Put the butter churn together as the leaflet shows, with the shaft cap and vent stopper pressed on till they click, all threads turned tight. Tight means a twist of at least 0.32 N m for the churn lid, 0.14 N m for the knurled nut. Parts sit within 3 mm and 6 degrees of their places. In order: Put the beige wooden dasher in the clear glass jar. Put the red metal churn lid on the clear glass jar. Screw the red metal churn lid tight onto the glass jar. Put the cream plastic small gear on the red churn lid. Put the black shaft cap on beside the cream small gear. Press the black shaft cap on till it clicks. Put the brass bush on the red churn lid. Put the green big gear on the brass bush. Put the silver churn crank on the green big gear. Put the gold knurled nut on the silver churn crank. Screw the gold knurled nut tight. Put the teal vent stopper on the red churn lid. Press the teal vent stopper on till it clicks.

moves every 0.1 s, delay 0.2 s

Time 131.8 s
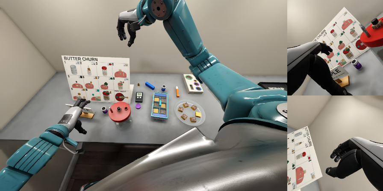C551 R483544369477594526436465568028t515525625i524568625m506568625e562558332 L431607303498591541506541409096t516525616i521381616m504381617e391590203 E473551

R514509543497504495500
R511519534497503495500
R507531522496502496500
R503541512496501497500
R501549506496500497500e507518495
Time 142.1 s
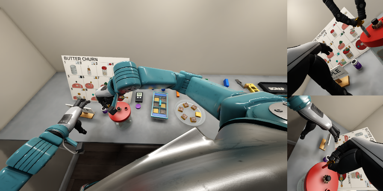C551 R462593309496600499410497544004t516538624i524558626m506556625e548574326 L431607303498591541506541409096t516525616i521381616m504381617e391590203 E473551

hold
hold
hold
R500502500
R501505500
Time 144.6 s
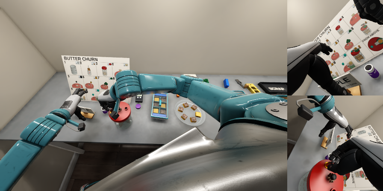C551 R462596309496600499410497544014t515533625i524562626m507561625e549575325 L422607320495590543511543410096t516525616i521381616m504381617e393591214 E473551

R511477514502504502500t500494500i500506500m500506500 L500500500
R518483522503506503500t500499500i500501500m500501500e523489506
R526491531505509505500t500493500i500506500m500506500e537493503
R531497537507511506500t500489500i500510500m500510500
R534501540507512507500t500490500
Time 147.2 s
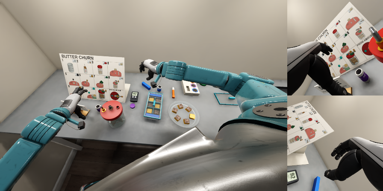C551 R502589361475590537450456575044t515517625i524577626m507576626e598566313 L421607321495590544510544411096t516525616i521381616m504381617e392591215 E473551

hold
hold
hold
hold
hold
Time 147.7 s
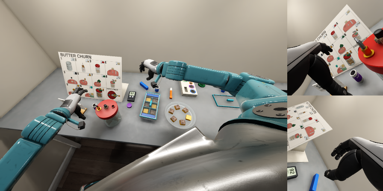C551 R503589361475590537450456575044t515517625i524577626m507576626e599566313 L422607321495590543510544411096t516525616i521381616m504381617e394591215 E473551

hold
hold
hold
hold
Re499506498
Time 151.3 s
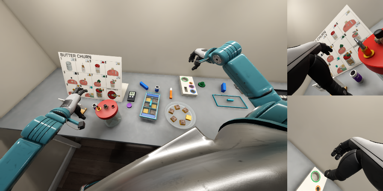C551 R580588381501596528503472596044t515517625i524577626m507576626e614575286 L422607321495590543510544411096t516525616i521381616m504381617e393591215 E473551

R543525513492509502500
R543525512491510501500
R543525512491510501500
R542526512492509501500
R537527511493508501500
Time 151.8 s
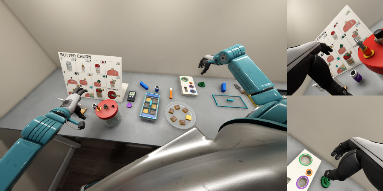C551 R603602387501599511521489597044t515517625i524577626m507576626e614572289 L422607321495590543510544411096t516525616i521381616m504381617e393591215 E473551

R530527508494506501500
R520526505496504500500
R511524503498503500500
R505518502
R501511501
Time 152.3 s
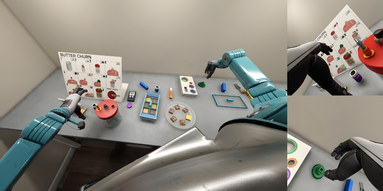C551 R619616391500600500532500595044t515517625i524577626m507576626e611571295 L422607320495590543510544411096t516525616i521381616m504381617e393591215 E473551

R500506500
hold
hold
hold
R500503500
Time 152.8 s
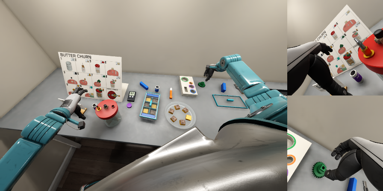C551 R620621391500600500533500595044t515517625i524577626m507576626e610572296 L422607321495590543510544411096t516525616i521381616m504381617e393591215 E473551

R500507500
R500513500
R499518500
R500521499
R500522499
R500520499
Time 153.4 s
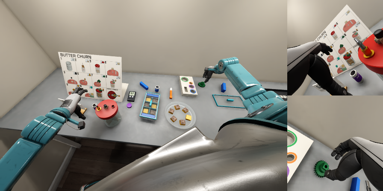C551 R620627391500600500533500595044t515517625i524577626m507576626e608575296 L422607321495590543510544411096t516525616i521381616m504381617e393591215 E473551

R500515500
R500511500
R500506500
R500503500
hold
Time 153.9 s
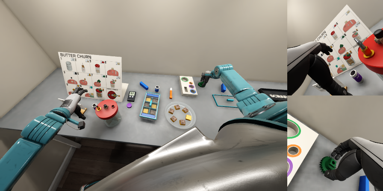C551 R620636391500600500533500595044t515517625i524577626m507576626e606578296 L422607320495590543510544411096t516525616i521381616m504381617e393591215 E473551

hold
Rt500505500i499495500m500497500
Rt500507500i499493500m500494500
Rt500507500i500493500
Rt500505500i500493500m500494500
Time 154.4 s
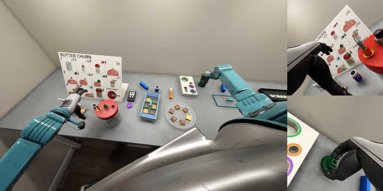C551 R620636391500600500533500595037t515521625i524573626m507574626e606578296 L422607321495590543510544411096t516525616i521381616m504381617e393591215 E473551

Rt500505500i500493500m500494500
Rt500505500i500493500m500494500
Rt500502500i500497500m500494500
Rt500504499i500496499m500498499
Rt501509497i499494498m500497498
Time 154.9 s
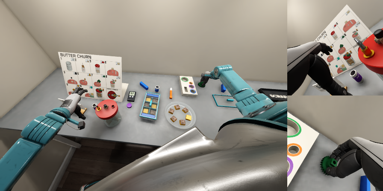C551 R620636391500600500533500595025t515526625i524565626m507566626e606578296 L422607321495590543510544411096t516525616i521381616m504381617e393591215 E473551

Rt501515496i499493497m499496497
Rt501515496i499493498m499495498
Ri499492498m500494498
Rm500494498
hold
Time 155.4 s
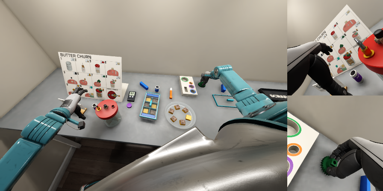C551 R620636391500600500533500595023t515527624i524564626m506566625e606578296 L422607320495590543510544411096t516525616i521381616m504381617e393591215 E473551

hold
R500498500 L499497503
R500495500 L497493506
R500488500e506492499 L494487511501499500500
R500482500 L492483516501498500500
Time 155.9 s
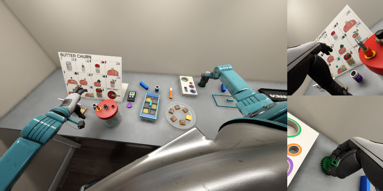C551 R620635391500600500533500595022t514527624i525564626m506566625e606578296 L421606322495590544510544411096t516525616i521381616m504381617e393591216 E473551

R498475500501499499500 L490477520501498500500
R494472500502499499500t503514496 L489475522501498500500
R484473498504497499500 L489476521
R474477497506495498500 L491480518501499501500
R462481497509493497500 L494485513502499501500
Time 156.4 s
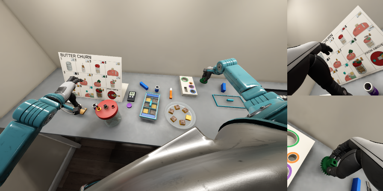C551 R616623391501600503530496595022t515528624i525564626m506566625e611574293 L416594332494589545513545412096t516525616i521381616m504381617e392587226 E473551

R454486496511491497500 L496491508501499500500
R449489495512490497500 L498495504
R447489496513489497500
R447489496512489498500 L500500500
R448490496510489500500
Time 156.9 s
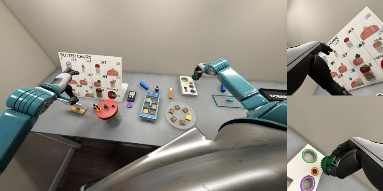C551 R592615390505597524514475596022t515528624i525564626m506566625e610581286 L414590336493589546514546412096t516525616i521381616m504381617e392585231 E473551

R448489497509489501500
R449490497508489501500
R453491497506490501500
R461492497505491501500
R472494498504493501500e496503504
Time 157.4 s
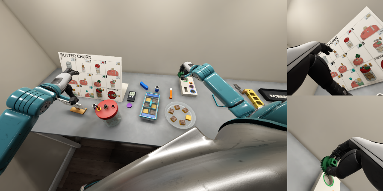C551 R565609388499592540495460591022t515528624i525564626m506566625e604588285 L414590336493589546514546413096t516525616i521381616m504381617e392585231 E473551

R483496499503496500500t502513497i498491497
R492498500501498500500
hold
hold
hold
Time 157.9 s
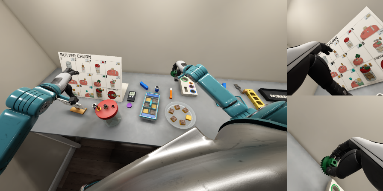C551 R556607388495590544489456589022t515527624i524564626m506565625e603589287 L414589336493589546514546413096t516525616i521381616m504381617e392585231 E473551

B499504498
B497511494
B495519490
R498498498501500500500 B493527486
B491534482
L499500499 B490541479
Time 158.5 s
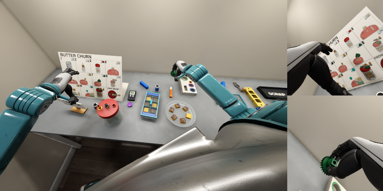C551 R556607388495590544489456589022t515527624i524564626m506565625e601589285 L414589336492589546514546412096t516525616i521381616m504381617e391585230 E473551

B488547476
B487552473
B486556470
R500500500 B486560468
B485563467
